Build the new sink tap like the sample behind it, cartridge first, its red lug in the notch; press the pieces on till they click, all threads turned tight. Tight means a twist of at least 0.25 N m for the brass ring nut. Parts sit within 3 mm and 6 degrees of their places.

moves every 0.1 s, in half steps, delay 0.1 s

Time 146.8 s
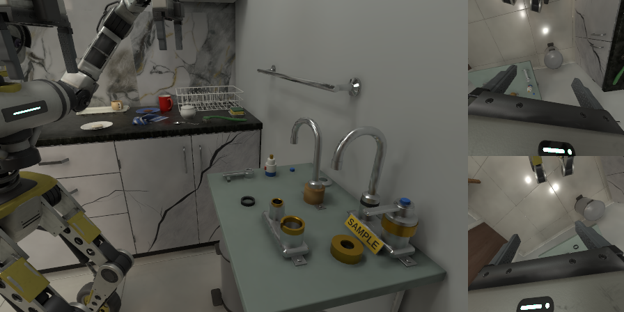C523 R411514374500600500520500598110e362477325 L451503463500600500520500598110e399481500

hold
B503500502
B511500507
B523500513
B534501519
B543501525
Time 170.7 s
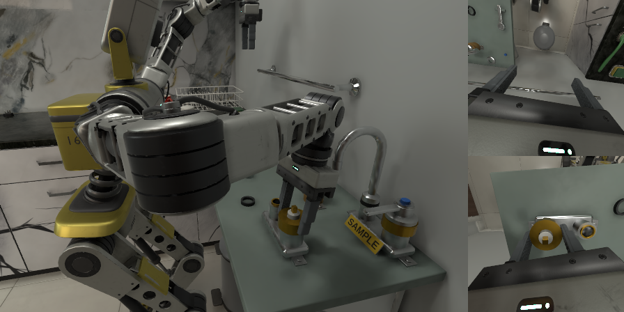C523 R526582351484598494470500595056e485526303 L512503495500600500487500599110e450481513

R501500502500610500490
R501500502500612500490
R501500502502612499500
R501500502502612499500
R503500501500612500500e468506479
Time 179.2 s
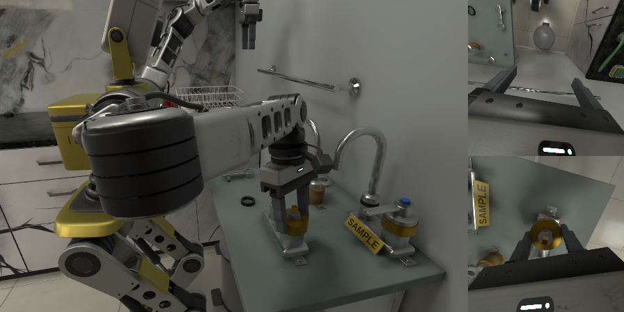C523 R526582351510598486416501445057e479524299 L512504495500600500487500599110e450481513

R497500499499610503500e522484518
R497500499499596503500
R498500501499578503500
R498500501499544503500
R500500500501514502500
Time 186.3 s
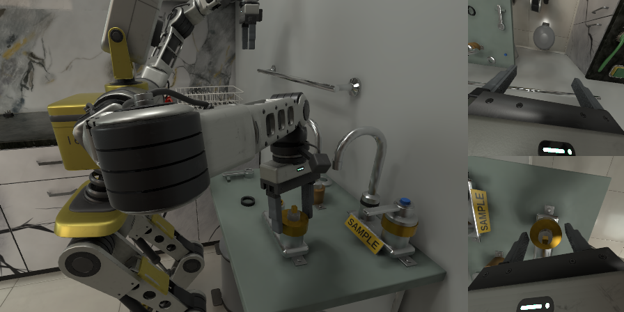C523 R526581351509599485416500445072e480524300 L512503495500600500487500599110e450481513

R490434549501478493500
R487432577498464490500
R488450603495452489500
R492466616495444489500e552448569
R497474621493442490500e554448583
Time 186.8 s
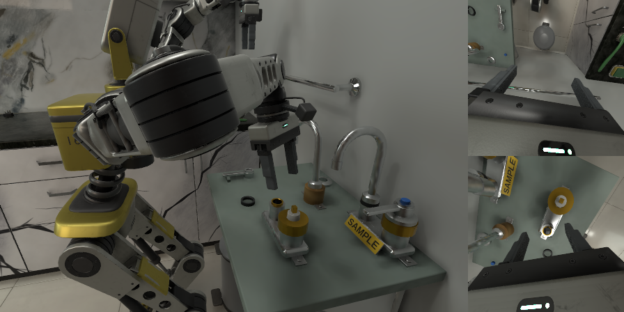C523 R524566371521597488437504422072e486515308 L512503495500600500487500599110e450481513

R500476623489444492500e556454595
R501480625488444493500e551462604
R503480624488444493500e541468607
R504480622487446491500
R506480621482440491500
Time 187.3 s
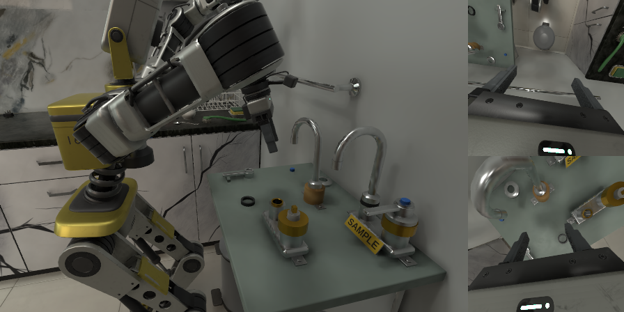C523 R524560405534594492486497401072e500503334 L512503495500600500487500599110e450481513

R511482618476430491500
R518486604470420492500
R524492584464412495500
R530496563461410496500
R533500547459410497500
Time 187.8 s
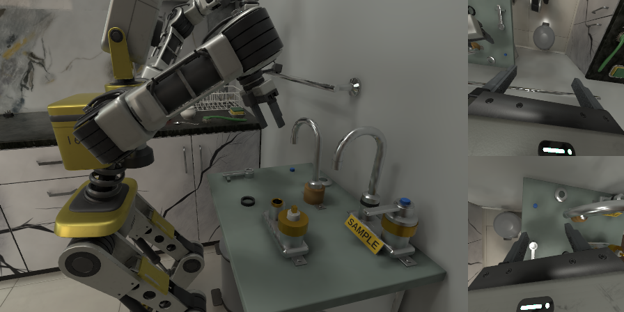C523 R528556433544590495554469421072e505501362 L512503495500600500487500599110e450481513

R535502532455408499500e500504529
R536502521454408497500
R535504514453408498500
R536508507451410499500
R538510500452410500500
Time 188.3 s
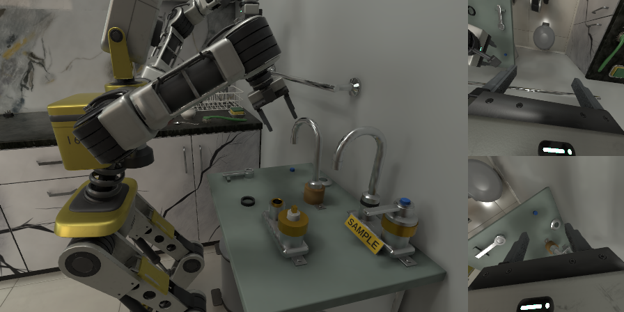C523 R538557440548587496587452506072e506503370 L512503495500600500487500599110e450481513

R538510496452410500500
R539510489450410501500
R540512486450410501500
R539512484452412500500
R535510481454418501500
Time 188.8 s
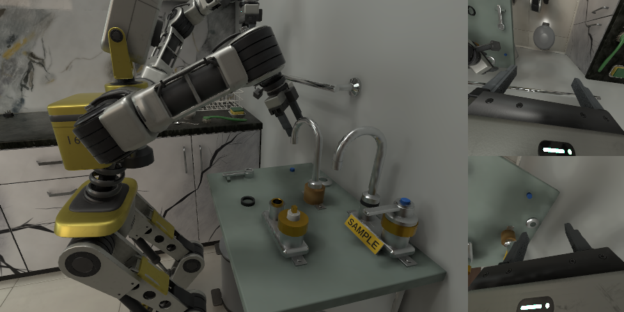C523 R548560437550587498546476586072e507506368 L512503495500600500487500599110e450481513

R520508482463436502500
R500506482476458500500
R476504482488474499500
R458500482496482500500
R446498479498482501500
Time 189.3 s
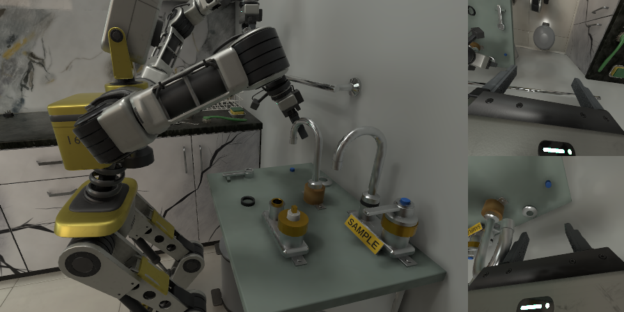C523 R549562432550586499502499600072e508507363 L512503495500600500487500599110e450481513

R442500476500482500500
R442500474500480500500e489486452
R442500470501478502500e487488449
R447500463501478502500
R452500458500478500500
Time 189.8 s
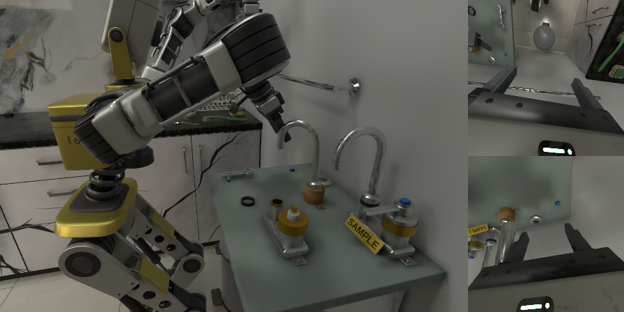C523 R533562425549587509483499599072e506504350 L512503495500600500487500599110e450481513

R457500451498478501500
R462500447498476501500
R469502444501476502500
R476502443501476502500
R484500441498476501500
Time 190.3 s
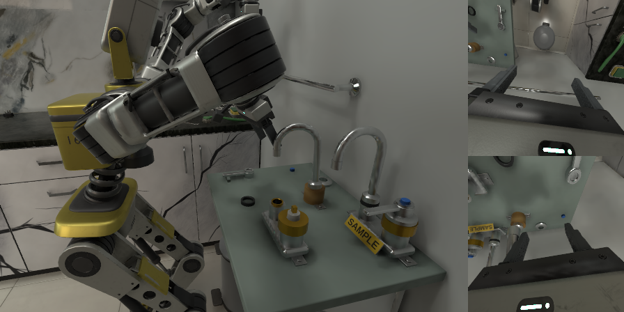C523 R522562411546586520461499592072e500506331 L512503495500600500487500599110e450481513

R492500440498476501500
R498500439500476500500
R503502441500476500500
R507500457498482501500e462526452
R504500480e482508480
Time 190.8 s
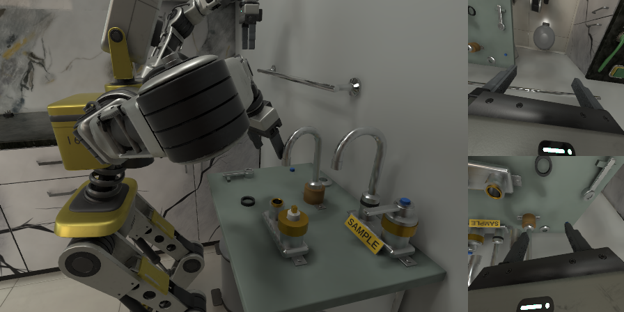C523 R521562395540587530441499581072e488516309 L512503495500600500487500599110e450481513

Re496498495
hold
hold
R506500480500490500500
R511500457500482500500
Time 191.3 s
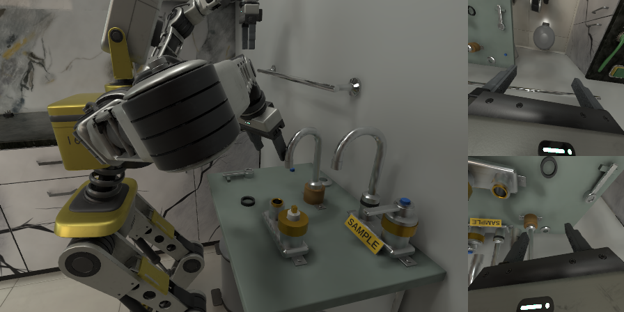C523 R521562393539587530439500579072e486517306 L512503495500600500487500599110e450481513

R512500455502482499500
R511500466502486499500
R507500481500492500500
hold
hold
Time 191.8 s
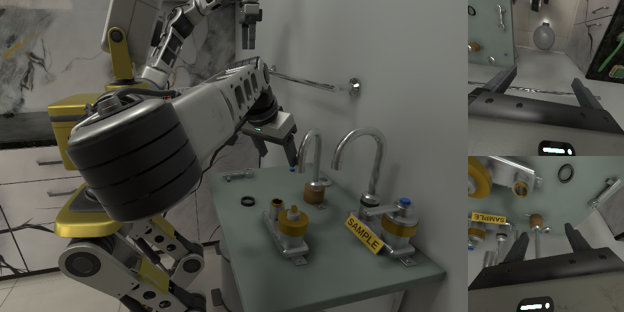C523 R524562384535586536429499571072e477524299 L512503495500600500487500599110e450481513

hold
R488492512500500500496
R479488525498502501500
R487494548495508498500
R506508565491514495500e564450567
R536530576489516494500e580452591
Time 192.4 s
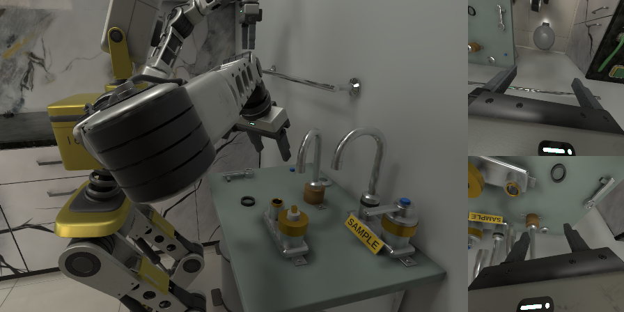C523 R521560390537587533432501573068e482520303 L512503495500600500487500599110e450481513

R561548580486516493500e586468610
R575558580488514493500
R579560576490512493500
R586562561496520495500
R593562547504530498500
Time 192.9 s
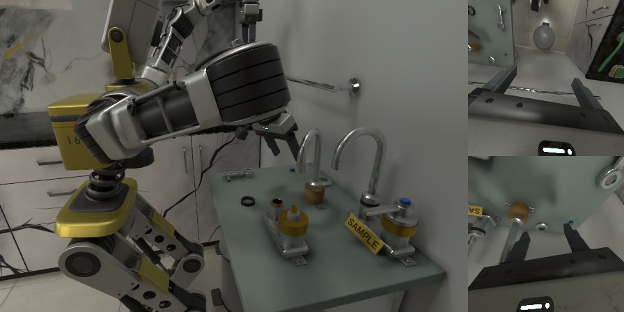C523 R537573411545588517443514581068e504513331 L512503495500600500487500599110e450481513

R598562529513540500500
R594558513521544501500
R572544499519538502500
R546526494514526502500
R522512494509514500500
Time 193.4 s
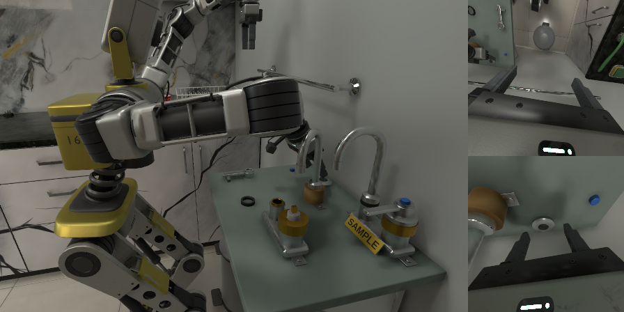C523 R561588419549587510473504596068e512524346 L512504495500600500487500599110e450481513

hold
hold
hold
R509512500
R515524504
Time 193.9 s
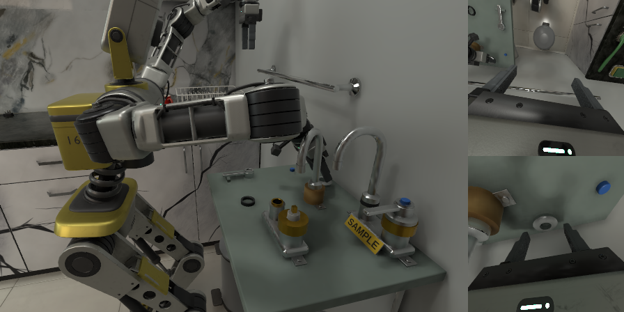C523 R564589418549586511479500598068e512526346 L512503495500600500487500599110e450481513

R518528505
R517524503
R509516500
R503506501
hold
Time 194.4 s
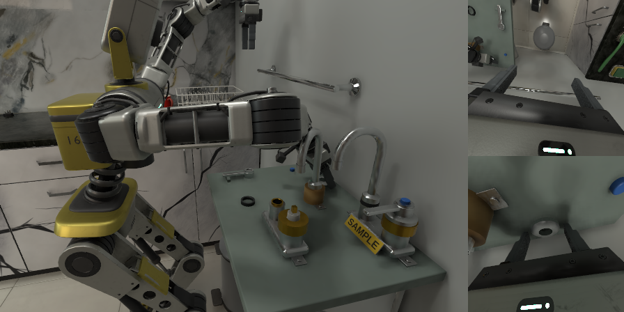C523 R567595419549586511479500598068e513530348 L512503495500600500487500599110e450481513

hold
R500500500498500501460
R500500500498500501460
R500498500500500500460
R500500500500500500490
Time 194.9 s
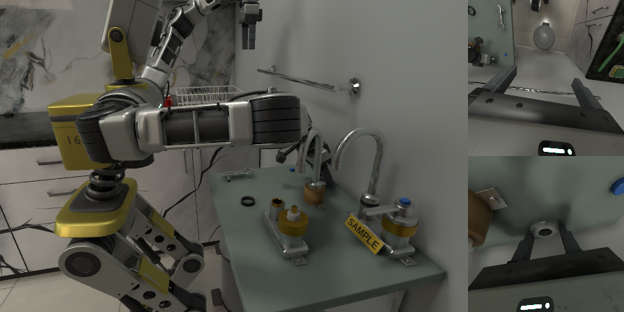C523 R567596419549587510479500598051e513530349 L512503495500600500487500599110e450481513

R498496501500500500490
R490484498500500500490e497486493
R479466497e493472486
R457444493e489462476
R439424493e484452470
R426416493e480446472
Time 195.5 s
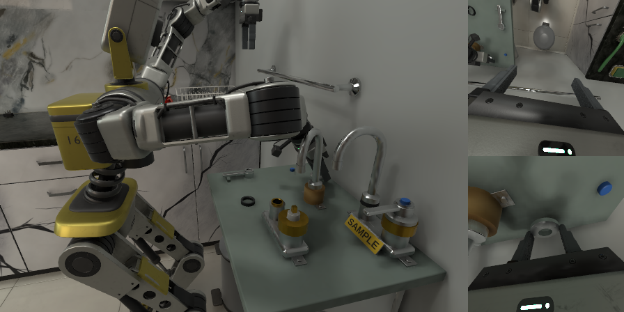C523 R562588418549586510479500598051e512524346 L512503495500600500487500599110e450481513

R417416488
R416420471501500502500
R418426452
R424434432
R431440418
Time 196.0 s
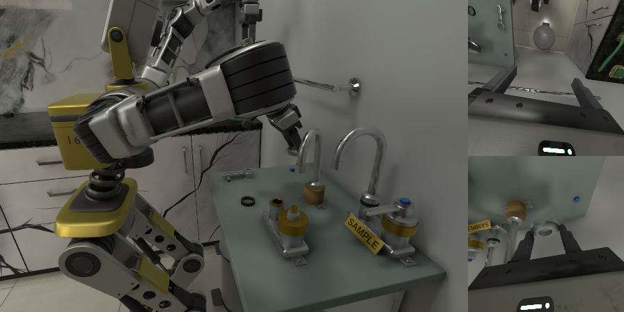C523 R541566412549586511479499598051e504511334 L512504495500600500487500599110e450481513

R436448406
R444456398
R457472390e418524399
R470492384
R487516382
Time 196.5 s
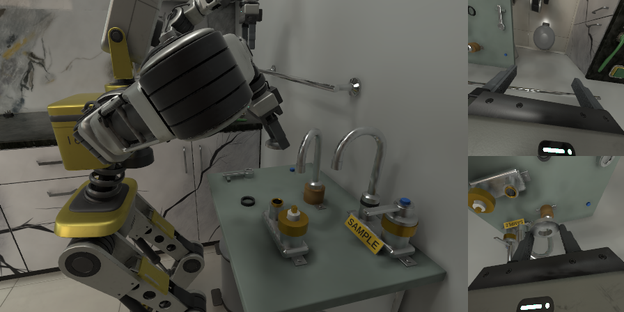C523 R524553386549586511479499598051e486512309 L512503495500600500487500599110e450481513

R503536384
R519554394
R527560410
R526550437
R519534460
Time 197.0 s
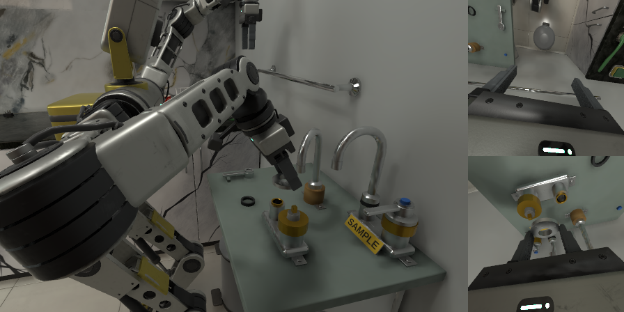C523 R526563357549587511479499598051e462532291 L512503495500600500487500599110e450481513

R509516482499500498500
R502504495
hold
hold
R501514502
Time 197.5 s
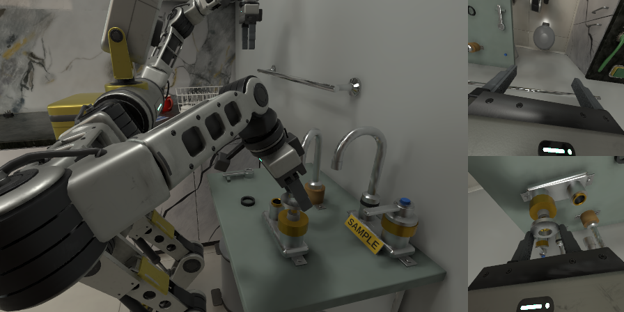C523 R528568352549586511479500598051e458535289 L512503495500600500487500599110e450481513

R501530502
R498536501
R498532501498500501500
R500530500
R500526500
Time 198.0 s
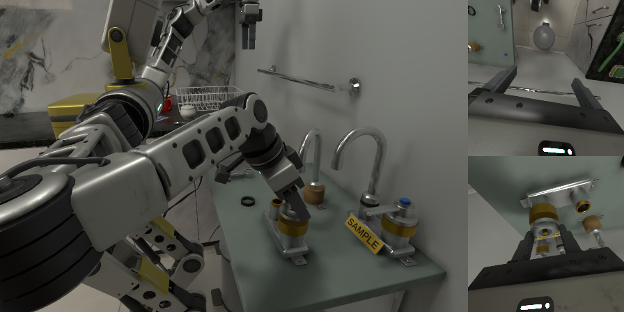C523 R528575352549587510479500598051e458536289 L512503495500600500487500599110e450481513

R500524500
R498530501
R497532499
R498528501
R500520500
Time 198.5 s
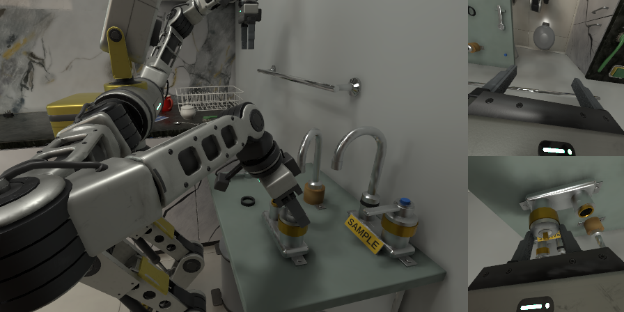C523 R528577352551585511479500598051e456537289 L511503495500600500487500599110e450481513

R500512500
R500504500
R500496500
hold
R500494500
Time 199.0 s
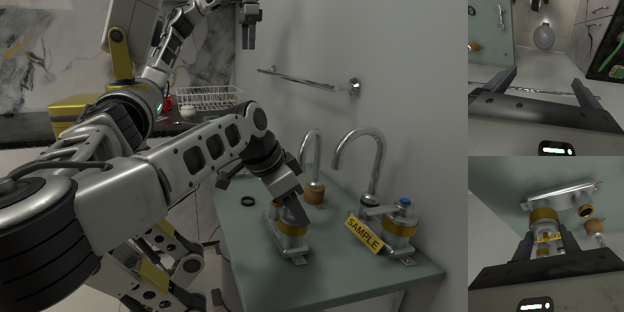C523 R528577352549587510479500598051e458537289 L512504495500600500487500599110e450481513

hold
hold
R500494500499500498516
hold
R498496501500500500500
hold
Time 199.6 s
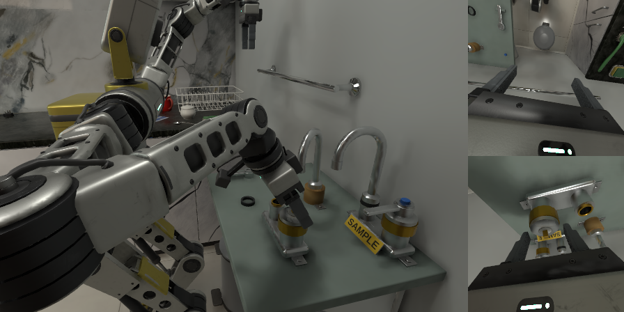C523 R528576352549586510479501598067e458536289 L512503495500600500487500599110e450481513

R494494501
R485478500
R474464519499500507500
R461460554497500517500
R459472587495500522500e594434540
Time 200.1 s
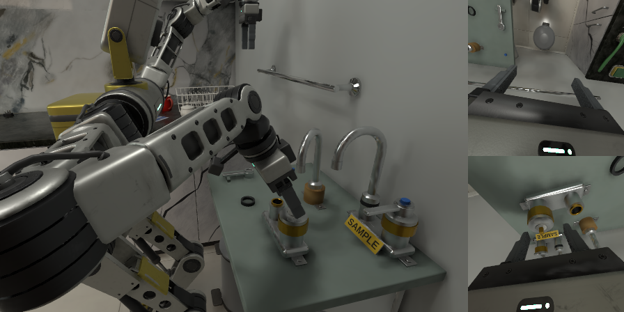C523 R524571355546588510479500598067e459535289 L512503495500600500487500599110e450481513

R465494609494500525500e614418564
R471512617494500525500e620426587
R476526619496500524500e614444603
R480534622496500524500e604458615
R482538621497500521500e592476622
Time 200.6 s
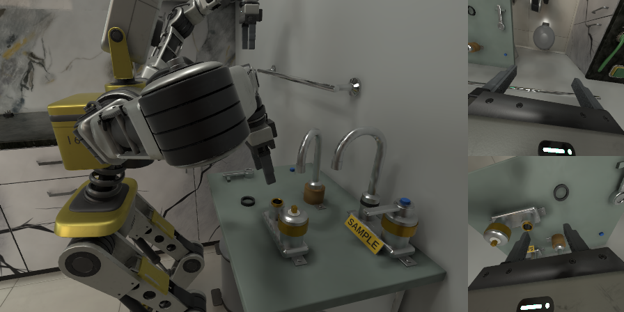C523 R516572385524597504479501598067e488517309 L512503495500600500487500599110e450481513

R483540620498500519500e578492625
R483540620498500519500e565504629
R485542619498500519500e552518626
R486542617499498516500e539526621
R488536598500498513500e524524599
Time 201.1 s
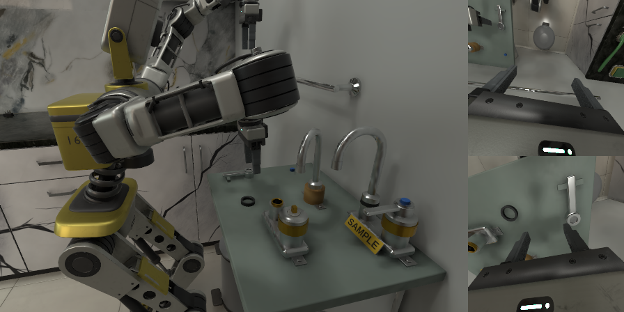C523 R511583418506600500480501598067e509515344 L512503495500600500487500599110e450481513

R492524568500500509500
R497514537501500506500
R500506515
hold
hold
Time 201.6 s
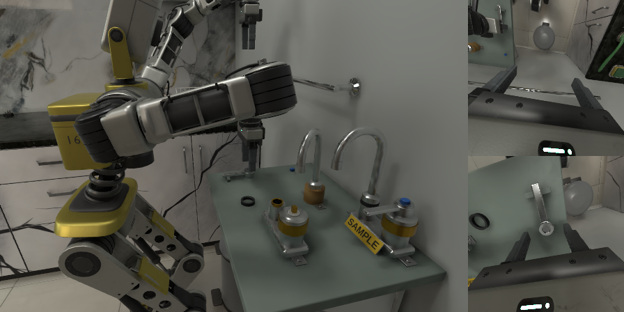C523 R510588431499600499479500598067e513519361 L512503495500600500487500599110e450481513

R500500500
R500508500502500499485
R502524499
R502536499
R500538500500498500500
R500528500
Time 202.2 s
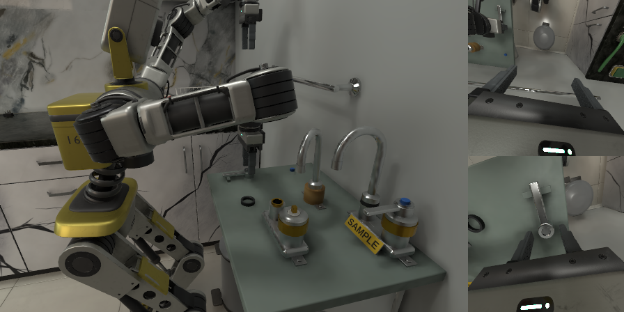C523 R510592431500600500479500598052e513522360 L512503495500600500487500599110e450481513

R500514500
hold
R500500500
hold
R500500500500500500460
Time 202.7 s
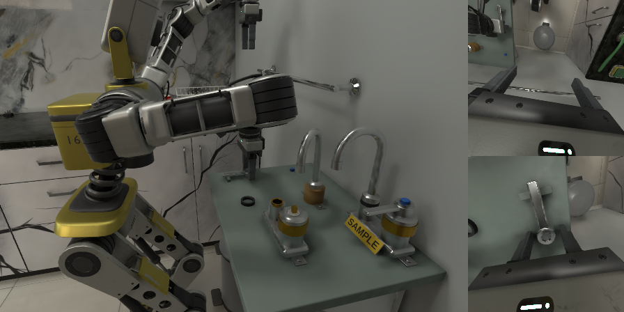C523 R510596431500600500478500598052e514524361 L512503495500600500487500599110e450481513

R500500500500500500460
R500500500500500500467
hold
R499490498
R500472496
R502452475
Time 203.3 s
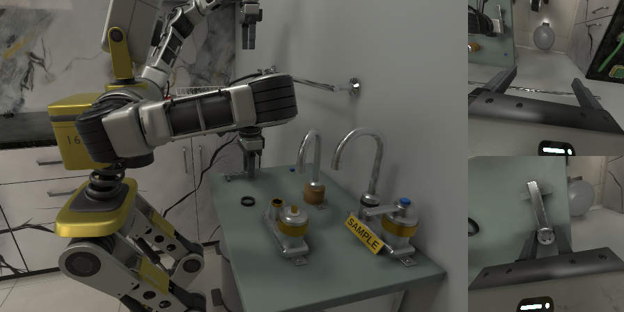C523 R510595431500600500478500598033e514524361 L512504495500600500487500599110e450481513

R503438441
R504436410
R507442393e468472389
R513450386e457480385
R516454382e449492387
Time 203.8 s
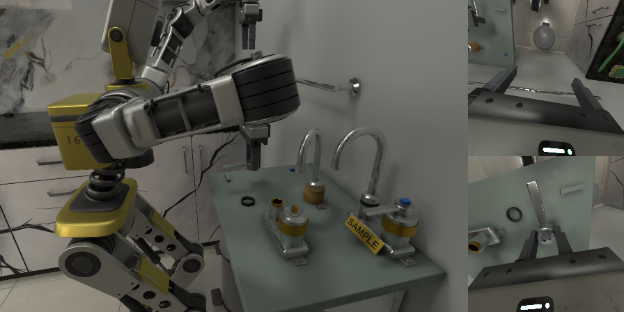C523 R511579410500600501478499598033e509516341 L512504495500600500487500599110e450481513

R522458382e443502392
R526462382e438508401
R530468380
R535476380
R537486381499502498500
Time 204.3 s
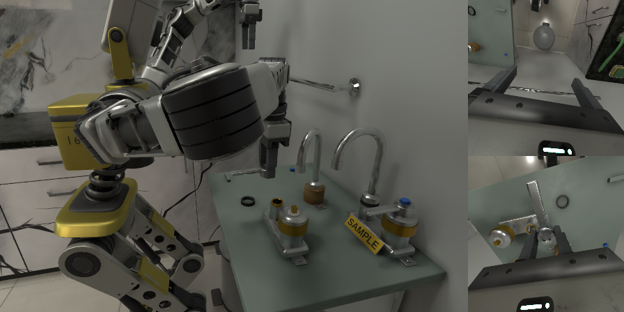C523 R518569377500600501478499598033e492518312 L512503495500600500487500599110e450481513

R540496382
R535504400
R525508431498500501500
R517506461
hold
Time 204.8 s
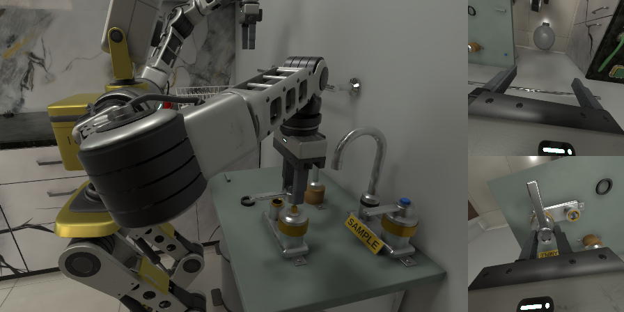C523 R526568352500600501479499598033e479525299 L512503495500600500487500599110e450481513

R503502496
hold
R500500500
R500504500e497494499
R498514501
